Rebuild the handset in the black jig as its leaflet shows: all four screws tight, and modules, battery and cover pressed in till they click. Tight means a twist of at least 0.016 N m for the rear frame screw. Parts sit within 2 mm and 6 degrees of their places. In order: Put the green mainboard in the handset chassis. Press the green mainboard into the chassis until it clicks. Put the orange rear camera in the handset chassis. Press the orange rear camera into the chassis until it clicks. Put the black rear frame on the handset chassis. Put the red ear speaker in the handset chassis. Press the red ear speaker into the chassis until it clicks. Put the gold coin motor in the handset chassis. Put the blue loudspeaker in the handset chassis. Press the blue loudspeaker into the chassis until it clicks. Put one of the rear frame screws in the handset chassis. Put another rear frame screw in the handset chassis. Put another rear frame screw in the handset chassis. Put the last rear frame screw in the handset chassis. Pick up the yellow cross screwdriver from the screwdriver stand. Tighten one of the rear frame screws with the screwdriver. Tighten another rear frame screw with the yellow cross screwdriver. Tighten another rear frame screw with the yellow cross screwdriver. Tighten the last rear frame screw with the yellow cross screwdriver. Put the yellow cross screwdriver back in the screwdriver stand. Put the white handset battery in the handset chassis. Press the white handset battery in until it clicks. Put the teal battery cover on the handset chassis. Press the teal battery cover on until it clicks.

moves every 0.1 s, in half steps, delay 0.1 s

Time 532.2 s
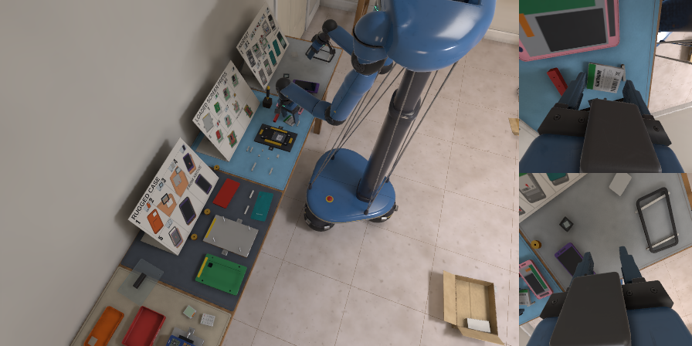C559 R555847650473593524565499576050e630807584 L522875559518598493570482431071e567806507

L500514500497500501500
L502512501
L502508501
hold
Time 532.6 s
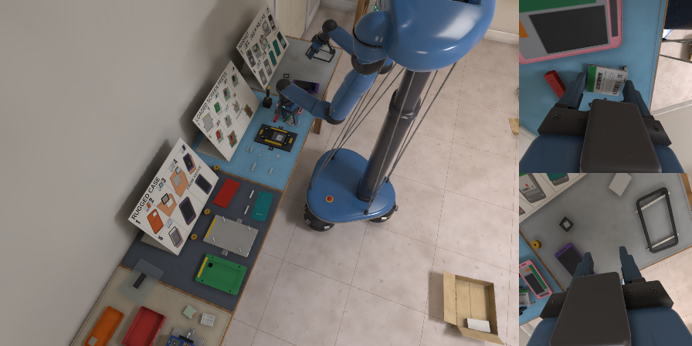C559 R555847650473593524565499576050e630807584 L522878559518598491570481432071e566805507

hold
L500500500500500500487
hold
hold
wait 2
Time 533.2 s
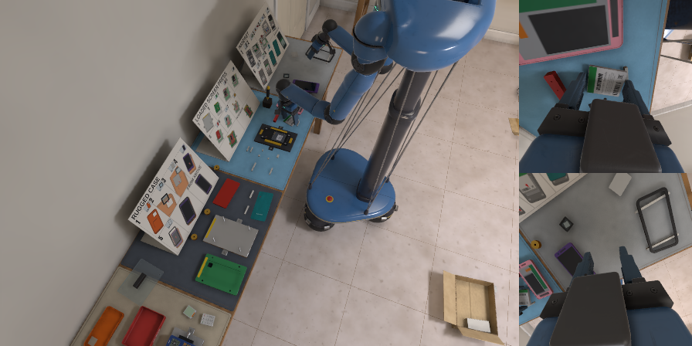C559 R555847650473593524565499576050e630807584 L522878559518598491570481431063e566805507

hold
hold
L501500498500500500493
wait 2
L500492500
L500486500
L500478500
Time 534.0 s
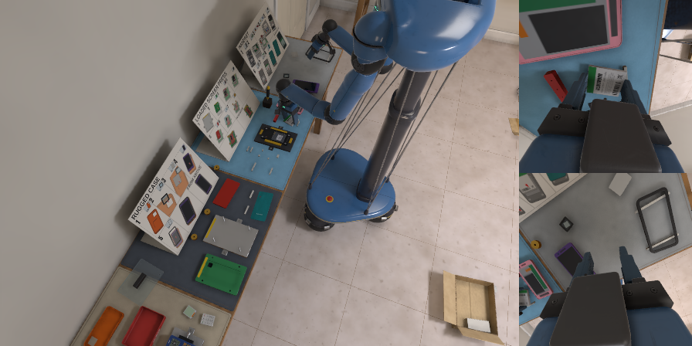C559 R555847650473593524565499576050e630807584 L522877559518598492570481432063e566806507

L500474500
L496470494503498503500
L491470485503494508500
L483470473504488511500
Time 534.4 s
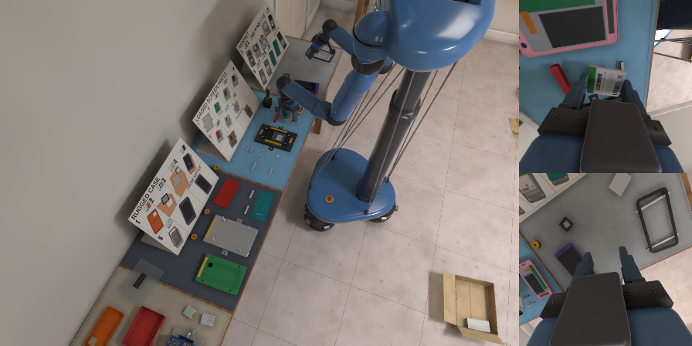C559 R555847650473593524565499576050e630807584 L521870558515599493572485433063e569806505

L477472464506484511500
L470480450505480513500
L465488439503478512500
L463502436503476512500
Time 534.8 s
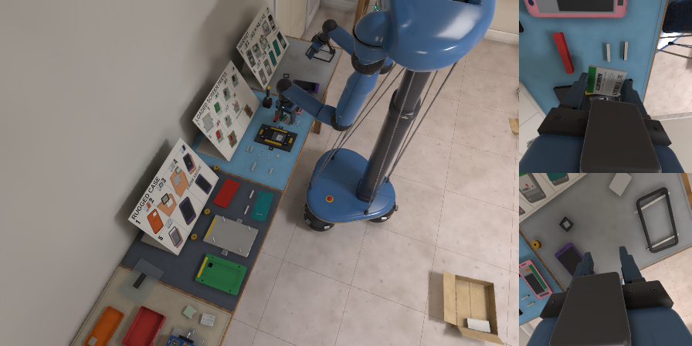C559 R555847650473593524565499576050e630807584 L515865547506600499582494444063e574807498

L463514436502474512500
L466518442500476509500
L471518450499480506500
L480520461499486502500
